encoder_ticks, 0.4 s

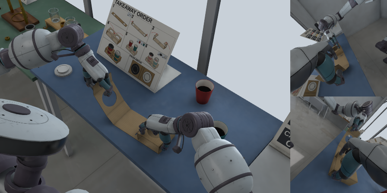R joints 104 58 -66 122 108 -58 -35, 588 -82 61, 0 20 -98, 0 98 20, 53, tips 21 8 153, 21 108 154, 9 54 93. L joints 98 63 -47 118 115 -76 -39, 598 193 139, 1 -13 -99, 0 99 -13, 28, tips 24 -25 133, 24 -92 135, 8 -54 93. Torso joints 269. Base. Camera 9 -501 1067, 54 42 -73, 62 -79 0
3232,2710,1298,3435,3277,1386,1649,53,21,8,153,21,108,154,9,54,93,3168,2766,1516,3390,3353,1183,1607,28,24,-25,133,24,-92,135,8,-54,93,269,0,0,2048

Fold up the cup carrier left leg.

3239,2701,1284,3432,3252,1374,1668,51,21,7,153,20,105,155,9,54,93,3036,2853,1538,3349,3430,1247,1419,28,24,-24,133,25,-92,135,8,-55,93,269,0,0,2048
